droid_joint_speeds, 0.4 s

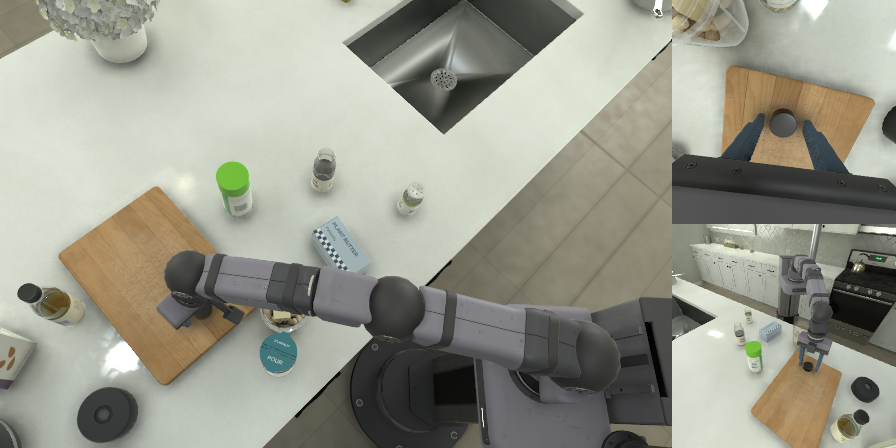R joints 10 76 32 0 67 30, 675 -106 40, 10 -1 -99, 64 76 5, 66. Torso joints 928. Camera 499 86 1024, -9 -37 -93, -99 -2 11

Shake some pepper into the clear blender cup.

[0.00, -0.05, 0.03, 0.00, 0.02, 0.00, 0.49, 0.000]
